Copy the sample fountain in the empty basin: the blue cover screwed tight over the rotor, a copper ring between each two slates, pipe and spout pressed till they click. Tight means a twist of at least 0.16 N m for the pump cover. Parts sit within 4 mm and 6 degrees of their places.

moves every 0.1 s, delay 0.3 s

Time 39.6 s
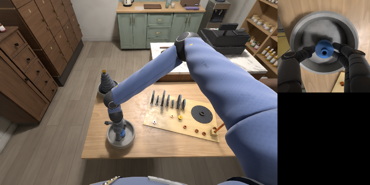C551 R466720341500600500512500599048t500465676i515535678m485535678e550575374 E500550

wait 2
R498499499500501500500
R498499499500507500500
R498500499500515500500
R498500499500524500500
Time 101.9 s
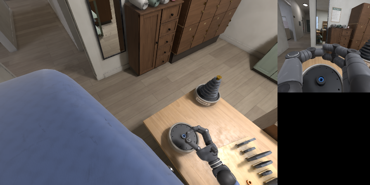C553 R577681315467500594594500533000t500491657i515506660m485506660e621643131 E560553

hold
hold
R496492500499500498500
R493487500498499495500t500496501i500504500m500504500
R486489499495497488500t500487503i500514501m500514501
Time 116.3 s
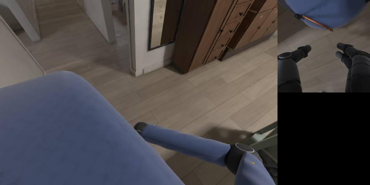C553 R488754305497600502400498498080t500448677i515551678m485551678e590643271 E562552

R495533493500497499500e487529471
R496530493e489527470
R498522495e492521474
R499515496501500500500e496515480
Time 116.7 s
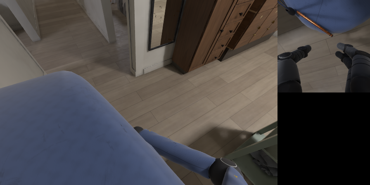C553 R484769303500600499401500487080t500448677i515551678m485551678e581658260 E562552

R499507498e499508489
hold
hold
hold
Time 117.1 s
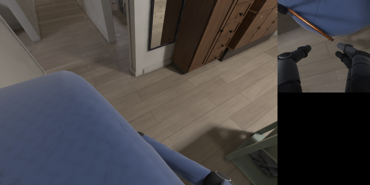C553 R483778301500600499401500486080t500448677i515551678m485551678e578665252 E562552

R500500500
R500501500
R500506501
R500512501e496508490
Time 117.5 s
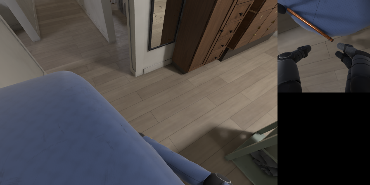C553 R483778301500600500401500486080t500448677i515551678m485551678e578665252 E562552

R501516502e493513482
R502518501e494511485
R503513500
R504507498
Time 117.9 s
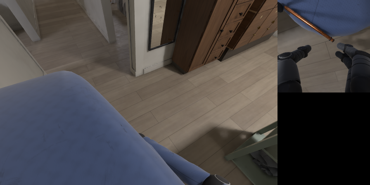C553 R483783301500600499401500487080t500448677i515551678m485551678e576668248 E562552

R504503499
R503501499
hold
hold
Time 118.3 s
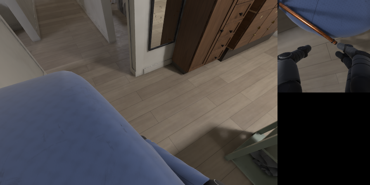C553 R484787301500600500401500487080t500448677i515551678m485551678e576669246 E562552

hold
Ri500499500
hold
R501500499
hold
Ri500498501
hold
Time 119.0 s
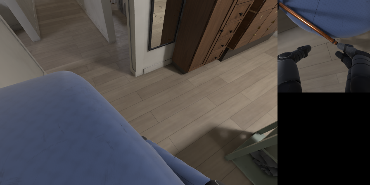C553 R485787301500600500401500487081t500448677i515551678m485551678e577669246 E562552

hold
R503500498i500498500
R506500497
R508500496501499499500
R508500496
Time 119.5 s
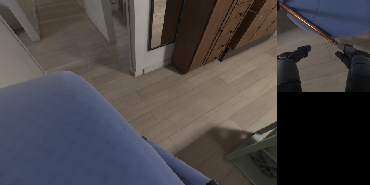C553 R485787300500600500401500487080t500448677i515551679m485551678e577669245 E562552

R508500495
R508500495
R508500495
R508500496
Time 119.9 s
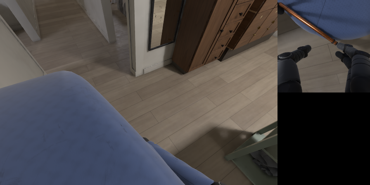C553 R489787299500600501401500486080t500448677i515551678m485551678e580669243 E562552

R509500496
R509500496i500498499
R509500496
R509500496
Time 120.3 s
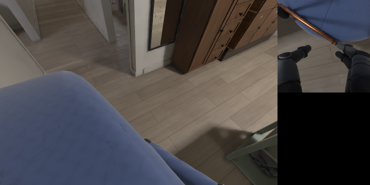C553 R492787297500600500401500486080t500448677i515551678m485551678e584668241 E562552

R509499496
R509499496i500500501
R509499496
R509500496i500501500
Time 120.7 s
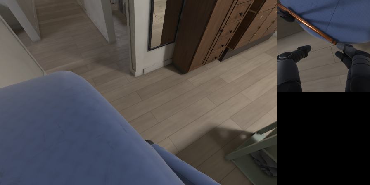C553 R496787295500600501401500486080t500448677i515549677m485551678e587667239 E562552

R510500497
R510500497
R509500496i500499500
R508499496
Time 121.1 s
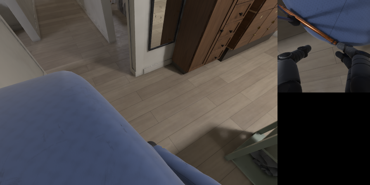C553 R500787294500600501401500486080t500448677i515551678m485551678e590666237 E562552

R507499497
R506500498
R503500498
hold
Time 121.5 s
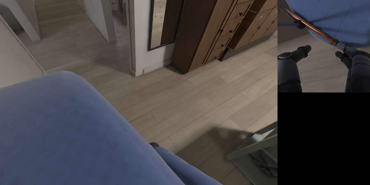C553 R504787292500600501401500486080t500448677i515551678m485551678e594665236 E562552

hold
Ri500499501
R501500500
R503500499
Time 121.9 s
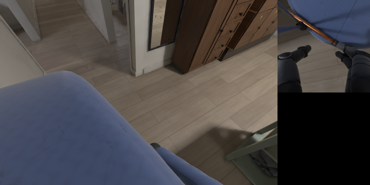C553 R504787292500600501401500486080t500448677i515551678m485551678e594665235 E562552

R506499497
R508499496i500498500
R509500497
R509500497e508495499
R509499497
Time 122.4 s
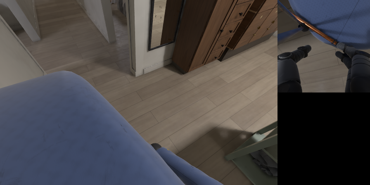C553 R507787291500600500401500486080t500448677i515551679m485551678e596665234 E562552

R509499496i500498499
R508500496
R509500496
R510500496i500501500
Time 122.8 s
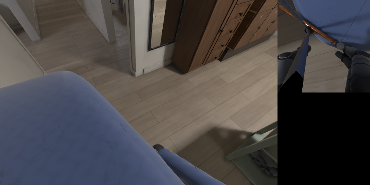C553 R510787289500600501401500486080t500448677i515550678m485551678e599663232 E562552

R510499496
R509499497
R509500497
R508500496499501500500
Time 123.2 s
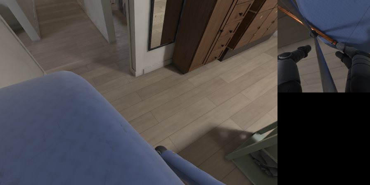C553 R514787287500600501401500486080t500448677i515551678m485551678e603662230 E562552

R508499496i500499500
R508499497500500500500
R509500497
R508500496
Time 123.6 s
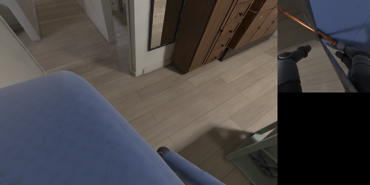C553 R518787286500600500401500487080t500448677i515551678m485551678e605661228 E562552

R507499497
R506499498
R504500499
hold
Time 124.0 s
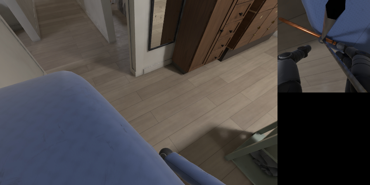C553 R522787284500600500401500486080t500448677i515551678m485551678e608660226 E562552

hold
hold
R500499499500503500500
R501499498500506500500
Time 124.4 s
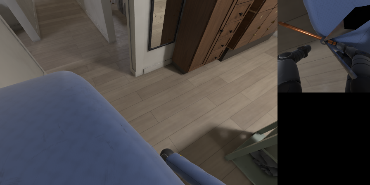C553 R523787284500600500401500487080t500448677i515551678m485551678e609660226 E562552

R501499496500509500500
R501499496500511500500
R501500495500512500500e499504489
R501500495500511499500
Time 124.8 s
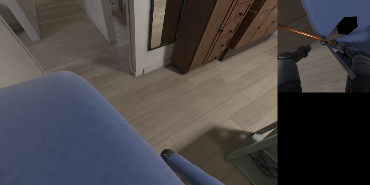C553 R523787283500600500400500494080t500448677i515551678m485551678e608661223 E562552

R501499496500510499500
R501499497500509500500
R501499497500508500500
R500500497500506500500
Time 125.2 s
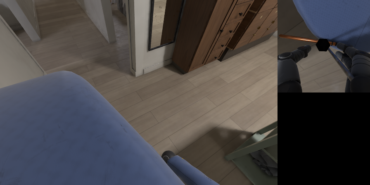C553 R524787281500600500401500511080t500448677i515551678m485551678e608663218 E562552

R499500498500505500500
R500499498500505500500
R500499498500505499500
R500499497500505499500
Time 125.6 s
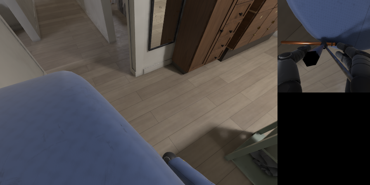C553 R524787280500600500402500520080t500448677i515551678m485551678e607664215 E562552

R500500497500504500500
R500500498500504500500
R500500499500504500500
R499499499500504500500
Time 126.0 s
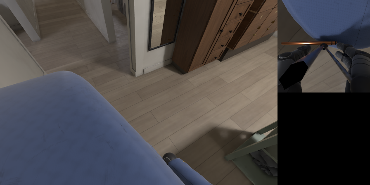C553 R524787279500600500404500527080t500448677i515550678m485551678e607665212 E562552

R499499498500503500500
hold
hold
hold
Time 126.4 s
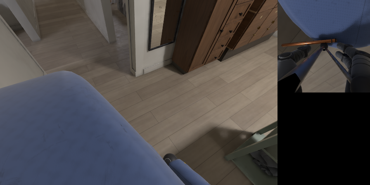C553 R524787279500600500405500533080t500448677i515550678m485551678e606666210 E562552

hold
hold
hold
hold
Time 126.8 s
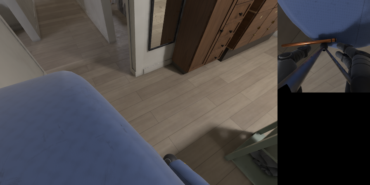C553 R524787279500600500405500533080t500448677i515550678m485551678e606666210 E562552

hold
hold
R500499501
R500499502
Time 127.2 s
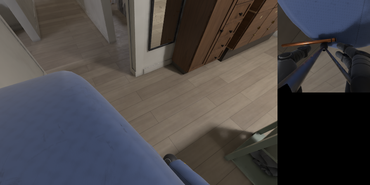C553 R524787279500600500405500532080t500448677i515550678m485551678e606666210 E562552

R500500503
R500500503
R500499502
R500499502
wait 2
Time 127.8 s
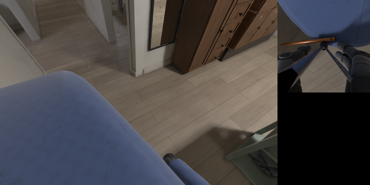C553 R524787280500600500405500532080t500448677i515550678m485551678e606666211 E562552

hold
R501493503t500508494i500492494m500491494
R503486506t500512488i500488488m500488488
R506485507500495500500t500512486i500487484m500487485e508492510
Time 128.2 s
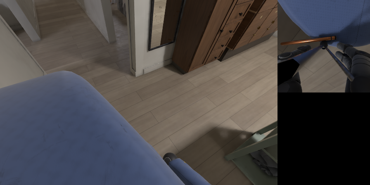C553 R524787280500600500405500532080t500448677i515550678m485551678e606666211 E562552

R508489505500490500500t500512487i500488488m500488488
R508493503500487500500t500509492i500489493m500489493
R508497500499485500500i500491498m500491497
R508499499499484500500i500496499m500494499
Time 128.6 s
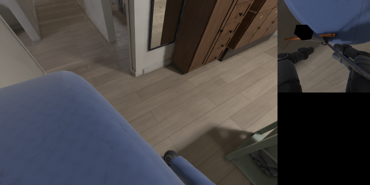C553 R526782282500600500403500526050t500463663i515535662m485535663e609663214 E562552

R508499500500484500500t500502500i500497500
R507499499500484500500t500498503i500499500m500499500
R508498500500485500500t500502499i500495499m500496499
R508498499500485500500t500504500i500499500m500499500
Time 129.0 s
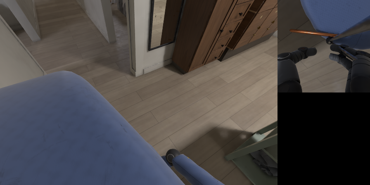C553 R530781282500600500400500503035t500469658i515527660m485526660e613659217 E562552

R508498499500485500500t500505498i500498499m500498499e511487510
R508499499500484500500t500503500i500501500m500501500
R508499499500484500500
R508499499500485500500
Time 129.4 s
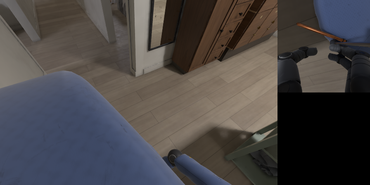C553 R533781282500600500402500481030t500472659i515524660m485524660e617654221 E562552

R508498499499485500500
R509498499499485500500
R508499499500485500500
R507499499500485500500
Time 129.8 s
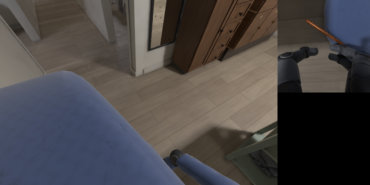C553 R537781281500600500409500459029t500473659i515525660m485525660e621649225 E562552

R506499498500485500500
R505499498500485500500e505495499
R505500497500486500500e503501490
R503501495500487500500e503501491
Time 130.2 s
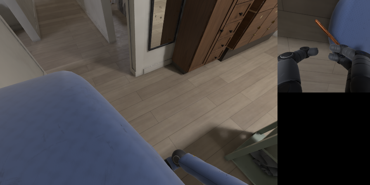C553 R540781280500600500420500440029t500473659i515525660m485525660e624644228 E562552

R503501495500488500500
R502500495500488500500
R501501494500488500500e502501494
R500501494500489500500e500507485
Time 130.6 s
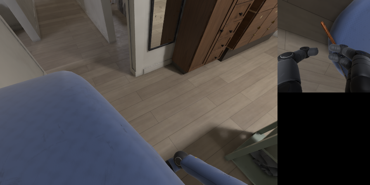C553 R541781279500600500434500425030t500473659i515525660m485525660e625644226 E562552

R500501494500489500500e500504489
R500500495500489500500e502499497
R500501495500488500500e501502494
R500501494500488500500e500506486
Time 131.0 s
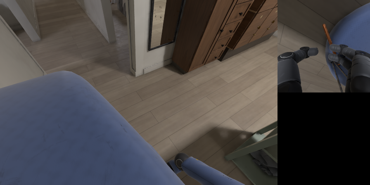C553 R542782276499600500449500414029t500473659i515525660m485525660e626645223 E562552

R501501494500489500500e501503490
R500501494500489500500e502499497
R500501495500488500500e501501493
R500501494500488500500e500505486
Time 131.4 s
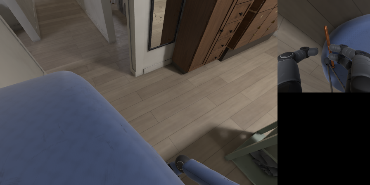C553 R542782274499600500462500407030t500473659i515525660m485525660e626646219 E562552

R501501493500489500500e501503489
R501501495500492500500
R501500498500494500500
R500500499500496500500
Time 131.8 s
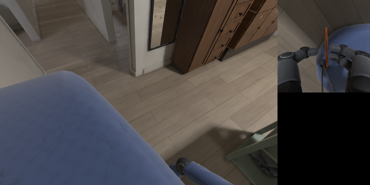C553 R542783271499600500479500402030t500473659i515525660m485525660e626647216 E562552

hold
hold
hold
R499500499
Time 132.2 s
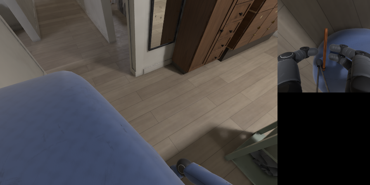C553 R543784271499600500485500401030t500473659i515525660m485525660e627646217 E562552

R498502498
R497503498
R497504498501499499500
R497504498
R498504498
R499504499
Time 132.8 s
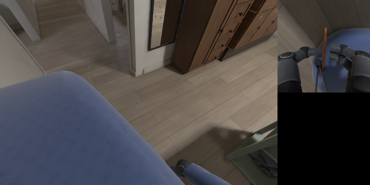C553 R542785270499600500485500401030t500473659i515525660m485525660e626647216 E562552

R500505500e497506492
R500505500e495509487
R500505500e495510485
R499505500e496508490
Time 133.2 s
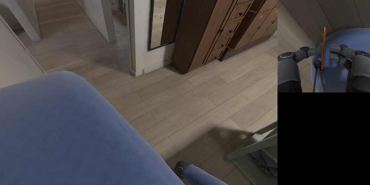C553 R541787269499600501486501401030t500473659i515525660m485525660e625648215 E562552

R500505500500500500500e497505495
R499505500
R499505500
R500505500
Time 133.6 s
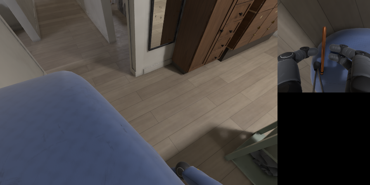C553 R541789269499600501486501401030t500473659i515525660m485525660e623652211 E562552

R500503500
R500502500
hold
hold
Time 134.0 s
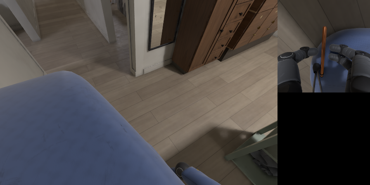C553 R541792269499600501486500401030t500473659i515525660m485525660e623652211 E562552

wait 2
Rt500504500i500496500m500496500
R499499500t500505500
Ri500495500m500496500
Rt500503500i500495500m500496500
R500499500t500503500i500495500m500496500
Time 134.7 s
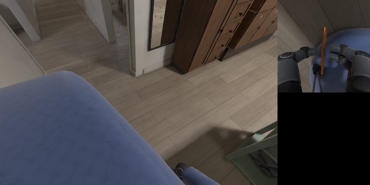C553 R541792269499600501486501401026t500475659i515523660m485523660e622652211 E562552

Rt500503500i500495501m500496501
Rt500503500i500495501m500496501
Rt500504500i500495500m500495500
Rt500504500i500494500m500495500
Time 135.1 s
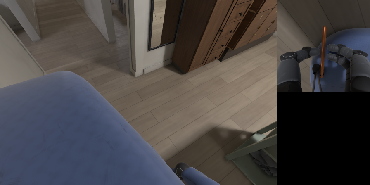C553 R541792269499600501486501401017t500479659i515518660m485519660e623652211 E562552

Rt500504500i500494500m500495500
Rt500504500i500495500m500495500
Rt500499500i500500499m500495500
Rt500503498i500496498m500498499
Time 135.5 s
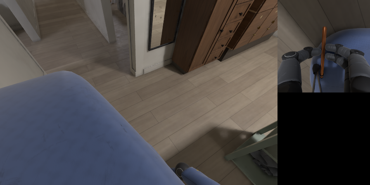C553 R541792269499600501486501401007t500483659i515512660m485513660e623652211 E562552

Rt500510494i500491495m500493496
Rt500516489i500487492m500489492
Rt500518488i500485491m500487491
Rt500519488i500483491m500486491
